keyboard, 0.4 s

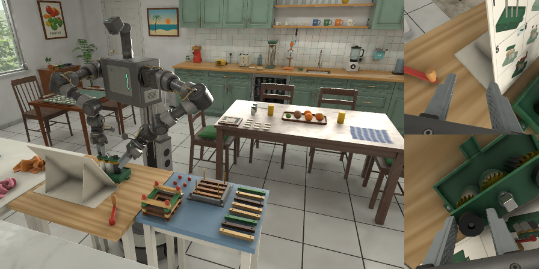R -594 739 1417, 0 100 0, 74 0 -67, 39. L -409 675 1184, -68 71 -21, -30 0 96, 41. Base. Camera 880, 0 40 92, 100 1 0

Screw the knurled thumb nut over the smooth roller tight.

R> f1 q2 x39
